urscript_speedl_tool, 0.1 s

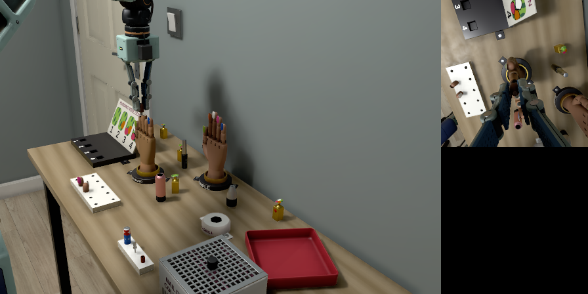R -208 361 1114, 0 100 0, 81 0 59, 14. Base. Camera 575, 1 40 92, 100 -3 0

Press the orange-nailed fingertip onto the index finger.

speedl(in_tool([0.003, 0.001, 0.013, 0.00, 0.00, 0.00]), a=5)
rq_move(254)
set_base([0.000, 0.000, 0.00])
